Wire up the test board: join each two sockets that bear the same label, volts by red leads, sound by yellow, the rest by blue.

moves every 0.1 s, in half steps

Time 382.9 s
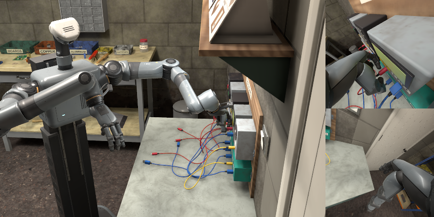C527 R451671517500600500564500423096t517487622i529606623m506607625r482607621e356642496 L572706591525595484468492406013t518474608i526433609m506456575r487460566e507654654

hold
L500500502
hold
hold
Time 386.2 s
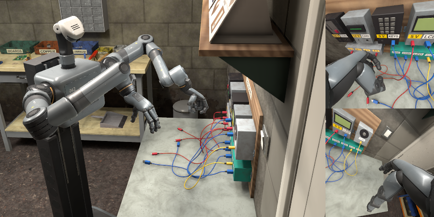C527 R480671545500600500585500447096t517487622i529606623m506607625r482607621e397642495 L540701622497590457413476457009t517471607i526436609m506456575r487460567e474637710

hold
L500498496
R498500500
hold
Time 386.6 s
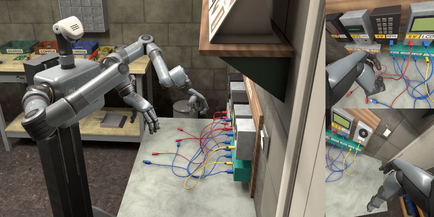C527 R479671543500600500585500447096t517487622i529606623m506607625r482607621e395642495 L540701620497590457413477457009t517471607i526436609m506456575r487460567e475637709

hold
hold
hold
L493504487500516500500
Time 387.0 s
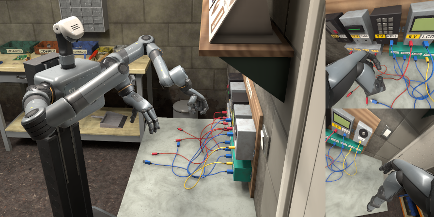C527 R479671543500600500585500447096t517487622i529606623m506607625r482607621e395642495 L540701621497590457413477457009t517471607i526436609m506456575r487460567e475637709

L486508477500536502500
L476516470500554502500
L466522465500566500500
L456530465500570498500
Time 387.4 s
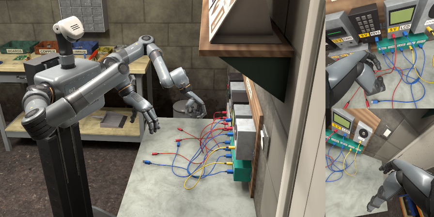C527 R479671544500600500585500447096t517487622i529606623m506607625r482607621e395642495 L535704615481590462403476492009t517471607i526436609m506456575r487460567e475638709

L448536468502572496500
L440550476502572494500
L431562481503572492500
L425570488501572488500
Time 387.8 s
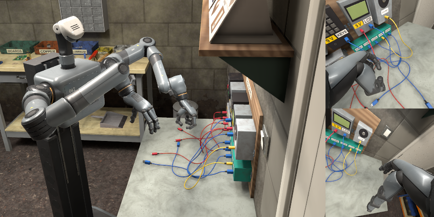C527 R479671544500600500585500447096t517487622i529606623m506607625r482607621e396642495 L521715610468592479412479543009t517471607i526436609m506456575r487460567e476641709

L416576494501572486500
L410578499499570484500
L407576505495568482500
L405574511493566481500
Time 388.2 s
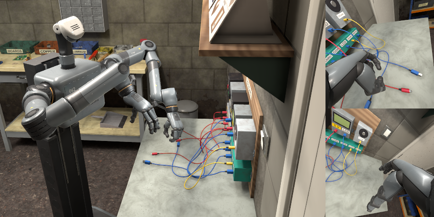C527 R479671544500600500585500447096t517487622i529606623m506607625r482607621e396642495 L502732610473596494444489582009t517471607i526436609m506456575r487460567e475646710

L411574516491560483500
L443570512493536489500
L478562504496514496500
L496538502
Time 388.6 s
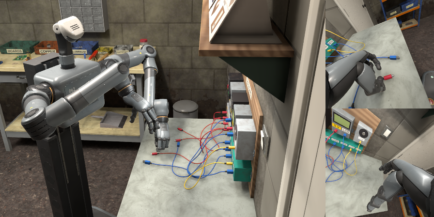C527 R479671544500600500585500447096t517487622i529606623m506607625r482607621e396642495 L490747613480598497470497595009t517471607i526436609m506456575r487460567e475654711

L502514500
hold
hold
hold
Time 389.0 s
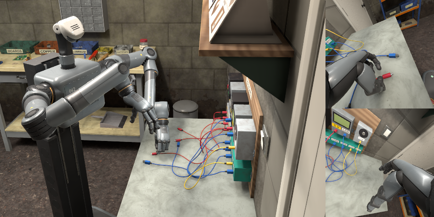C527 R479671544500600500585500447096t517487622i529606623m506607625r482607621e396642495 L490749613480598497470497595009t517471607i526436609m506456575r487460567e475655711

hold
R500500500
L502498500
hold
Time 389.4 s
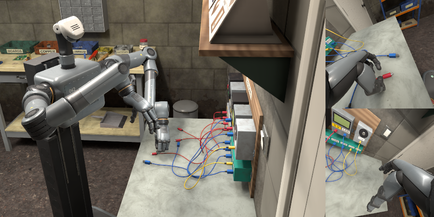C527 R479671544500600500585500447096t517487622i529606623m506607625r482607621e395642495 L490749613480598497470497595009t517471607i526436609m506456575r487460567e475655711

hold
hold
L498502500
L496506500
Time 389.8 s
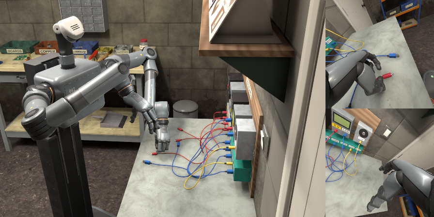C527 R479671544500600500585500447096t517487622i529606623m506607625r482607621e395642495 L490749613480598497470497595009t517471607i526436609m506456575r487460567e475655711

L494510500
L494510502
L494510502
L494510500502500502500
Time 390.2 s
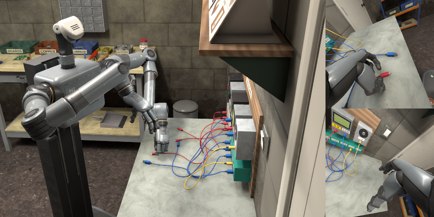C527 R479671544500600500585500447096t517487622i529606623m506607625r482607621e395642495 L489752613479598497470496595009t517471607i526436609m506456575r487460567e474657711

L496508498
L498508498500502500500
L498510500
L500510500
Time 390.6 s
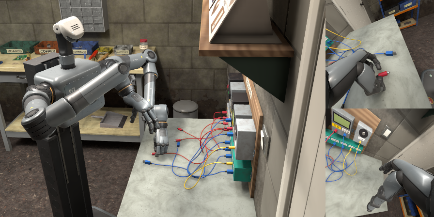C527 R479671544500600500585500447096t517487622i529606623m506607625r482607621e395642495 L488754613479598498471496596009t517471607i526436609m506456575r487460567e475659711

L500508500
L500508500
L500510500
L500510500
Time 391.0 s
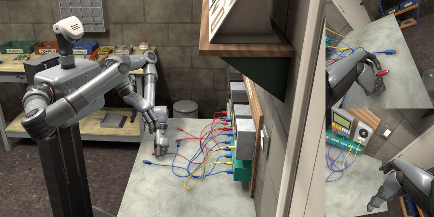C527 R479671544500600500585500447096t517487622i529606623m506607625r482607621e395642495 L488756612479598498471496596009t518471607i526436609m506456575r487460567e475660711

L500510500e504502496
L500500500
L500498502
hold
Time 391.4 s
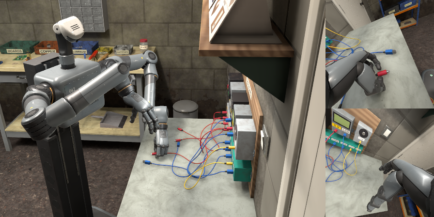C527 R479671544500600500585500447096t517487622i529606623m506607625r482607621e395642495 L488756612479598498471496596009t518472607i526436609m506456575r487460567e475660710

hold
hold
hold
Lt500497500i500503500e496508502
Lt500495500i500505500
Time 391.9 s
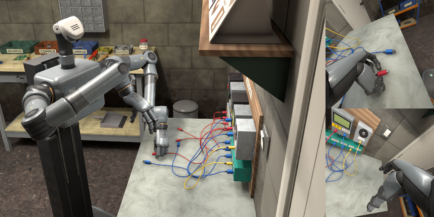C527 R479671544500600500585500447096t517487622i529606623m506607625r482607621e395642495 L488756613479598498471496596007t518470607i525438609m506456575r487460567e475660711

hold
Li500505500
Lt500498500i500505500
Lt500499499i500503498
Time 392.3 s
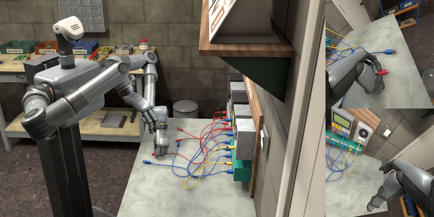C527 R479671544500600500585500447096t517487622i529606623m506607625r482607621e395642495 L488756612479598498471496596002t517467608i525442609m506456575r487460567e475661711

Lt501491495i499509494m500500497r500500497
Lt503484491i499515489
Lt503483491i499515490m500500497r500500497
Lt504482491i499516490m500500497r500500497
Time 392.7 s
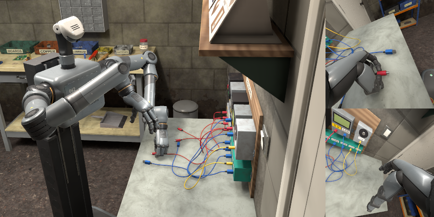C527 R479671544500600500585500447096t517487622i529606623m506607625r482607621e395642495 L488756613479598498471496596000t516465606i525444607m506456572r487460564e475661711

Lm500500497r500500497
Lm500500497r500500497
Li499516490m500500497r500500497
hold
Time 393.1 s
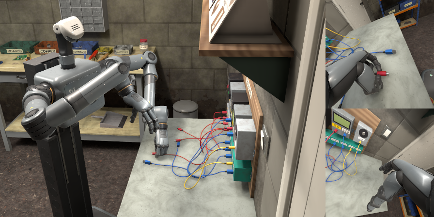C527 R479671544500600500585500447096t517487622i529606623m506607625r482607621e395642495 L488756613479598498471496596000t515465606i525444608m506456567r487460559e475661711

Lt506483491m500500497r500499498
hold
hold
Lm500499498r500499499
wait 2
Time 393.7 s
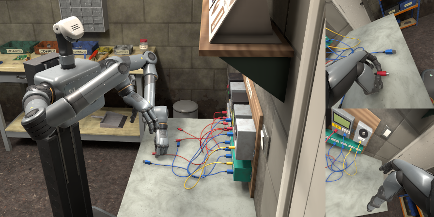C527 R479671544500600500585500447096t517487622i529606623m506607625r482607621e395642495 L488756613479598498471496596000t515465606i525444608m506455564r487458558e475661711

L498500500
hold
hold
Lt509483491i499517489r500499499
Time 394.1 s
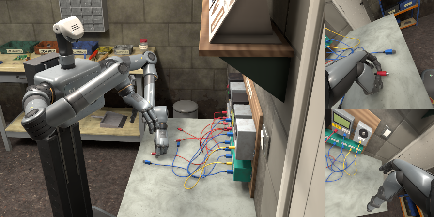C527 R479671544500600500585500447096t517487622i529606623m506607625r482607621e395642495 L488756613479598498471496596000t515465606i525444608m506455564r487458557e475661711

Lt513484491
hold
Lt512483491
Lt509482490
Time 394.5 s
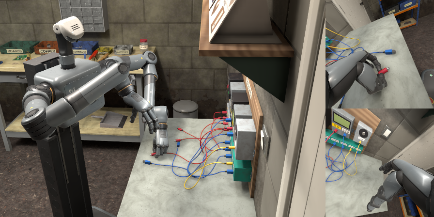C527 R479671544500600500585500447096t517487622i529606623m506607625r482607621e395642495 L488756613479598498471496596001t526466607i525444609m506455564r486457556e475661711

Lt505482491
Lt498482491i499517488
hold
hold
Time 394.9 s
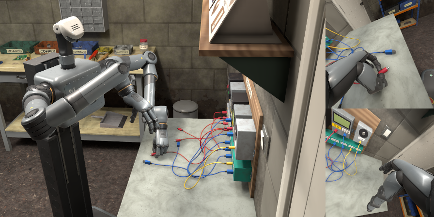C527 R479671544500600500585500447096t517487622i529606623m506607625r482607621e395642495 L488756613479598498471496596000t524466607i525444609m506455564r486457556e475661711

hold
hold
hold
L500498500t502487494i499513492
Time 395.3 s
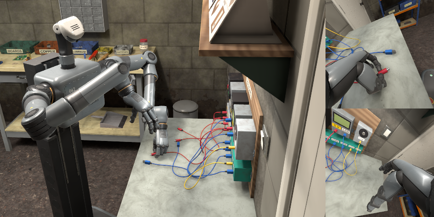C527 R479671544500600500585500447096t517487622i529606623m506607625r482607621e395642495 L488756613479598498471496596000t523466607i525444609m506455564r486457556e475661711

L500496500t501496499i500504498
L500484500t500501500i500499500
L500474500t500501500
L500468500t500502499i500499499
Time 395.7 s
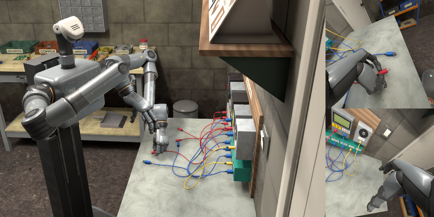C527 R479671544500600500585500447096t517487622i529606623m506607625r482607621e395642495 L488752613479598498471496596003t523468608i525442610m506455564r486457556e475658711

L500468500t500502499i500498499
L500480500t499505500i501494500m500501502r500501502
Lt497505501i501494500m500501506r500502506
Lt496502501i500496500m500500506r500503507
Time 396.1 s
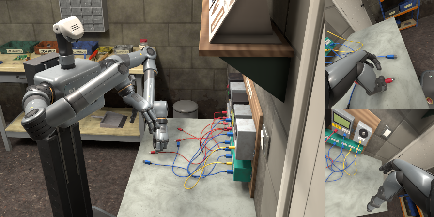C527 R479671544500600500585500447096t517487622i529606623m506607625r482607621e395642495 L488748613479598498471496596010t521473608i526436609m506456567r487459560e474654712

L500500500t496499500m500500506r500502506
Lm500500505r500500504
Li500501500m500501504r500500503
L498502502t499500500m500500503
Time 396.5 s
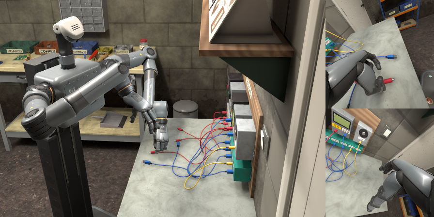C527 R479671544500600500585500447096t517487622i529606623m506607625r482607621e395642495 L488748613479598498471496596009t518472607i526436609m506456574r487460566e474654712

L498506506500502500500
L495508508
L495508508500502500500
L495508508500504500500
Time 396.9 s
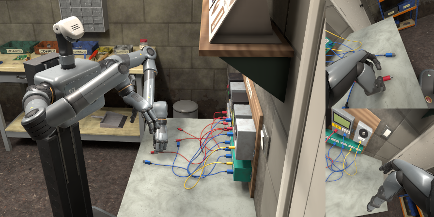C527 R479671544500600500585500447096t517487622i529606623m506607625r482607621e395642495 L487750614479598498473496596009t517472607i525436609m506456575r487460566e474654712

L497508508
L498508506500502500500
L495508508500502500500
L495508508498502500500
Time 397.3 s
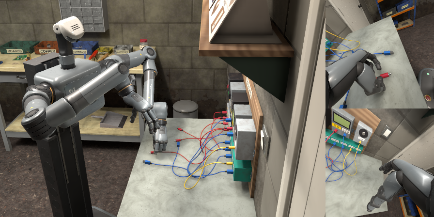C527 R479671544500600500585500447096t517487622i529606623m506607625r482607621e395642495 L487752616479598498474496597009t517472607i525436609m506456575r487460566e474654712

L498508504
L498508502500502500500
L498510500
L500510500
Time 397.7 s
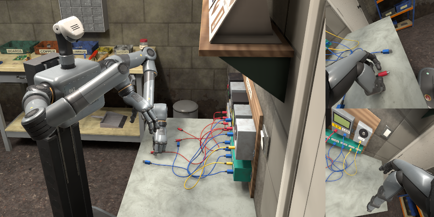C527 R479671544500600500585500447096t517487622i529606623m506607625r482607621e395642495 L486754616479598498475496597009t517472607i525436609m506456575r487460566e474655712

L500510500
L500508500
L500508500
L500510500
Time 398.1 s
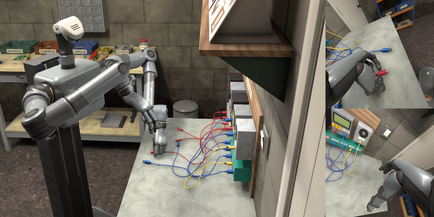C527 R479671544500600500585500447096t517487622i529606623m506607625r482607621e395642495 L486756616479598498475496597009t517472607i525436609m506456575r487460566e474657712

L500510500
L500500500i500499500
hold
hold
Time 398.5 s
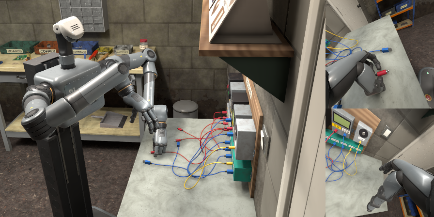C527 R479671544500600500585500447096t517487622i529606623m506607625r482607621e395642495 L486756616479598498475496597009t517472607i526436609m506456575r487460566e474657712

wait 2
Lt500500501
Lt500497500i500503500
Lt500495500i500505500
L500500500t500496500
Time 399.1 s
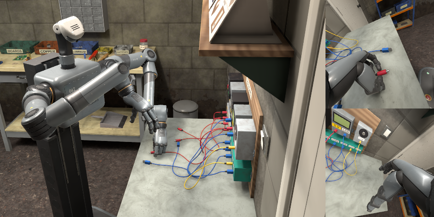C527 R479671544500600500585500447096t517487622i529606623m506607625r482607621e395642495 L486756616479598498475496597004t517468607i525439609m506456575r487460566e474657712

Li500505500
Li500505500
Lt500502500i500501500
Lt501494497i500506496m500500498r500500499
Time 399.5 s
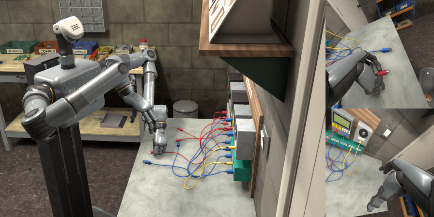C527 R479671544500600500585500447096t517487622i529606623m506607625r482607621e395642495 L486756616479598498475496597003t517469607i525442609m506456575r487460566e474657712

Lt502486493i499512491m500500497r500500497
Lt503481490i499516489m500500497
Lt503483491i499514491m500500497r500500497
Lt505482492i499516491m500500497r500500497
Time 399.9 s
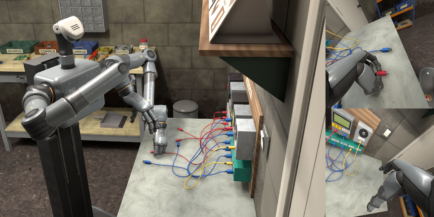C527 R479671544500600500585500447096t517487622i529606623m506607625r482607621e395642495 L486756616479598498475496597000t515465605i525444607m506456571r487460563e474657712

Lt505483492m500500497r500500497
Lm500500497r500500497
Li499517489m500500497r500500497
hold
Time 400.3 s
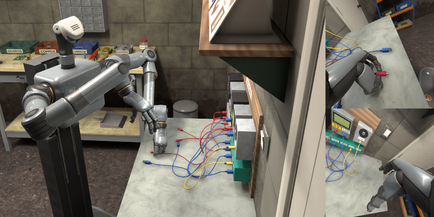C527 R479671544500600500585500447096t517487622i529606623m506607625r482607621e395642495 L486756616479598498475496597000t515465606i525444608m506456567r487460559e474657712

Lt506483491m500500497r500499498
hold
hold
Lt513484492m500499498r500499499
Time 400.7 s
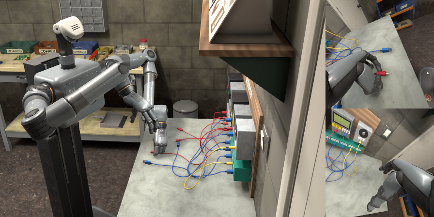C527 R479671544500600500585500447096t517487622i529606623m506607625r482607621e395642495 L486756616479598498475496597000t515465606i525444608m506456564r487459557e474657712

Lm500499499
hold
Lt510483490
Lt507482490
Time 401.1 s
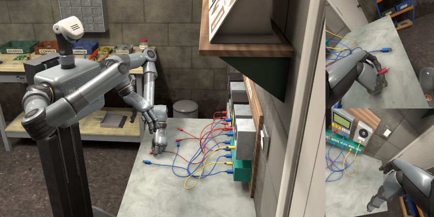C527 R479671544500600500585500447096t517487622i529606623m506607625r482607621e395642495 L486756616479598498475496597001t527467607i525444609m506455563r487458557e474657712

Lt502482490i499517488
hold
hold
hold
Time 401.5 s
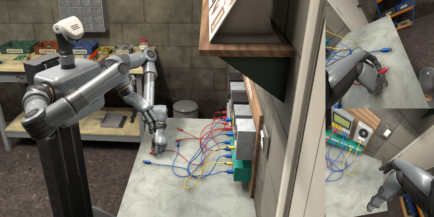C527 R479671544500600500585500447096t517487622i529606623m506607625r482607621e395642495 L486756616479598498475496597001t527466607i525444609m506455563r487458557e474657712

hold
hold
L500470500
L506438500502496500500
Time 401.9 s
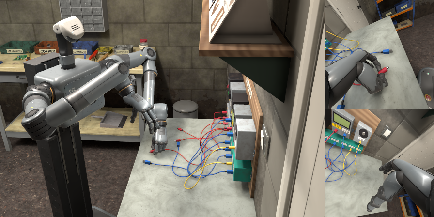C527 R479671544500600500585500447096t517487622i529606623m506607625r482607621e395642495 L487751616479598498475496597001t526466607i525444609m506455563r487458557e474655712

L534422496506476504500
L567422491509454513500
L589426492509438515500
L599428495507430515500
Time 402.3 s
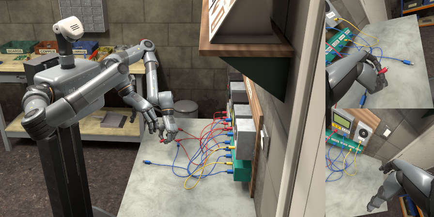C527 R479671543500600500585500447096t517487622i529606623m506607625r482607621e395642495 L502734614472596495442488581001t526466607i525444609m506455563r487458557e473645712

L596424501505426514500
L592420505503424510500
L584424508502424506500
L578430510500424504500
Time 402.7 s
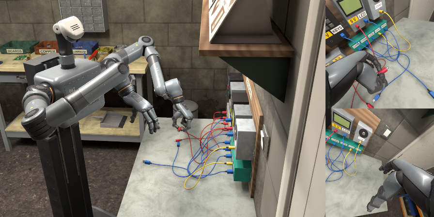C527 R479671544500600500585500447096t517487622i529606623m506607625r482607621e395642495 L521718615472594480409481537001t526466607i525444609m506455563r487458557e473639711

L573442513500422504500
L567452517502422502500
L561460518502422498500
L557468520504422496500
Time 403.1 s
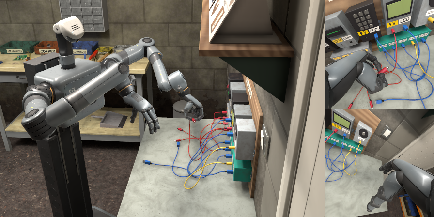C527 R479671544500600500585500447096t517487622i529606623m506607625r482607621e395642495 L536707618488594467404481480001t526466607i525444609m506455563r487458557e475641710

L553474522506424496500e536532471
L551480522508424497500e543542463
L555488522510424497500e550552453
L561498522510424499500
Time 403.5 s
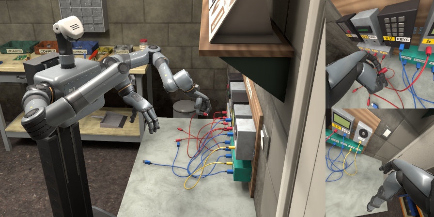C527 R479671544500600500585500447096t517487622i529606623m506607625r482607621e395642495 L549703623508595471431485429001t526466607i525444609m506455563r487458557e484650702

L563512523514424499500
L563526521514430501500
L565524511510456501500
L564512501506482500500
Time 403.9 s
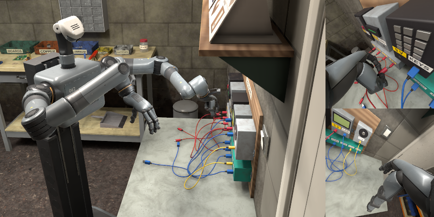C527 R479671543500600500585500447096t517487622i529606623m506607625r482607621e395642495 L564706627517597484466491407001t526466607i525444609m506455563r487458557e493660687

L544504497
L520502497
L506502498
hold
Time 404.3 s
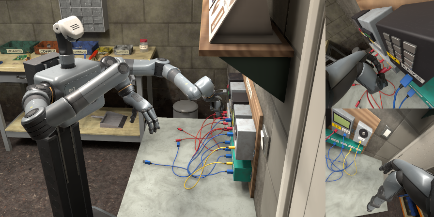C527 R479671544500600500585500447096t517487622i529606623m506607625r482607621e395642495 L568706627518597485466491406001t526466607i525444609m506455563r487458557e495661682

hold
hold
hold
L506500498498496498500
L512500497498494496500
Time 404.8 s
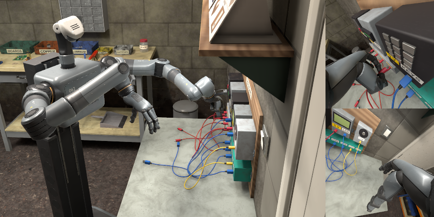C527 R479671544500600500585500447096t517487622i529606623m506607625r482607621e395642495 L569707626519597484468491406001t526466607i525444609m506455563r487458557e495661681

L516500495498494496500
L516500495498494496500
L512498495498496498500
L510498499
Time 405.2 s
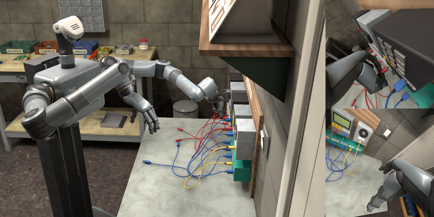C527 R479671544500600500585500447096t517487622i529606623m506607625r482607621e395642495 L572707625521596484471490405001t526466607i525444609m506455563r487458557e496662679

L508498501
L506500498
L504498498
L504498498
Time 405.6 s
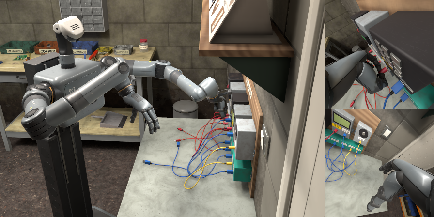C527 R479671544500600500585500447096t517487622i529606623m506607625r482607621e395642495 L573706625521596484471491405001t526466607i525444609m506455563r487458557e496662677

hold
L502498498
hold
hold
L504498498498498496500
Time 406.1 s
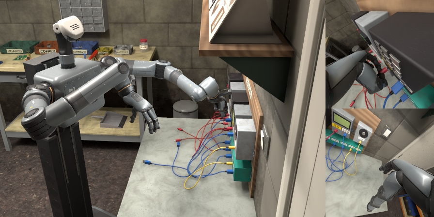C527 R479671544500600500585500447096t517487622i529606623m506607625r482607621e395642495 L574706625521596484471491405001t526466607i525444609m506455563r487458557e496662677

L508498499499498492500
L510500499499498490500
L512500499499496492500e500496502
L514500499498498494500
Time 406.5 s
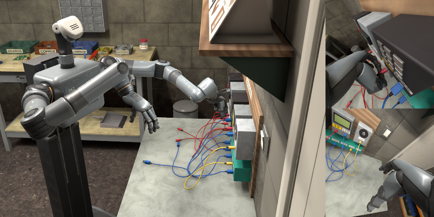C527 R479671544500600500585500447096t517487622i529606623m506607625r482607621e395642495 L574706626527595483473491404000t524466607i525444609m506455563r487458557e496662678

L516500497
L518498495
L517500493500500500500
L515498493
